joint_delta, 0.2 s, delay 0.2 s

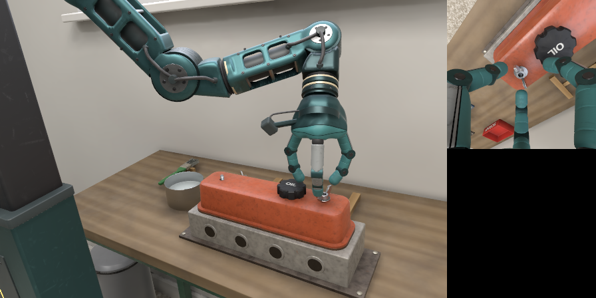R joints 66 31 73 -41 -108 -91, 198 -444 187, 0 0 -100, 98 22 0, 50, tips 0 -30 153, 35 20 154, -25 15 152. Torso joints 828. Base. Camera -377 -603 498, 79 49 -37, 49 -87 -10

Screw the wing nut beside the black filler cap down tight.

R504432620537639250493t500500500i491495499m500500500 B500500500
